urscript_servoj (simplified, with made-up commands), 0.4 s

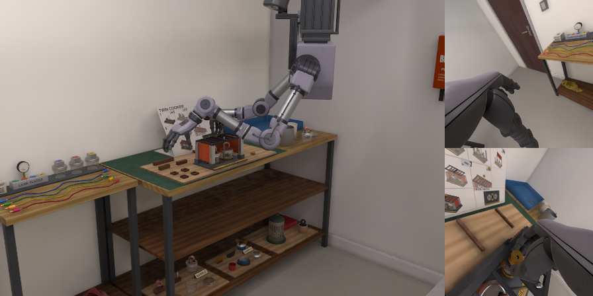R joints 36 0 51 -35 -100 108, 553 -382 183, 0 0 -100, -35 -94 0, 27, tips 12 24 124, 22 65 125, 5 65 125, -12 43 55, -28 40 51. L joints 22 19 100 0 -84 34, 578 428 327, 12 -3 -99, -83 -55 -9, 96, tips 15 12 123, 26 -105 124, 5 -106 125, -16 -106 122, -40 -102 103. Torso joints 769. Base. Camera 76 2350 897, 15 -95 -28, -99 -16 0
right: servoj([0.6292, 0.0079, 0.8986, -0.6058, -1.7430, 1.8795])
right: rq_move(184)
right: set_thumb([0.012, 0.024, 0.124])
right: set_index([0.022, 0.065, 0.125])
right: set_middle([0.005, 0.065, 0.125])
right: set_ring([-0.012, 0.043, 0.055])
right: set_little([-0.028, 0.040, 0.051])
left: servoj([0.3800, 0.3371, 1.7478, 0.0073, -1.4657, 0.5958])
left: rq_move(0)
left: set_thumb([0.015, 0.012, 0.123])
left: set_index([0.026, -0.105, 0.124])
left: set_middle([0.005, -0.106, 0.125])
left: set_ring([-0.016, -0.106, 0.122])
left: set_little([-0.040, -0.102, 0.103])
set_torso([0.769])
set_base([0.000, 0.000, 0.0000])

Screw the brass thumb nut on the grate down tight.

right: servoj([0.6293, 0.0081, 0.9001, -0.6054, -1.7456, 1.8794])
right: rq_move(144)
right: set_thumb([0.014, 0.017, 0.124])
right: set_index([0.023, 0.075, 0.125])
right: set_middle([0.005, 0.074, 0.125])
right: set_ring([-0.012, 0.042, 0.060])
right: set_little([-0.028, 0.039, 0.055])
